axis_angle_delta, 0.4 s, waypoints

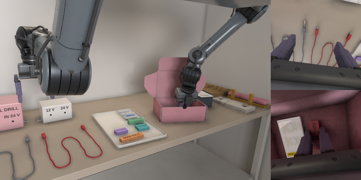R 425 -330 28, 33 -15 -93, -42 -91 0, 21. L 542 295 155, 0 0 -100, -4 -100 0, 94. Base. Camera -241 382 380, 81 -53 -26, -54 -84 3

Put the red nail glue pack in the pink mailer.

right position: -0.1 0.0 -0.5; gripper: 3.6
left position: 0.0 0.0 0.0
base: 0.0 0.0 0.0
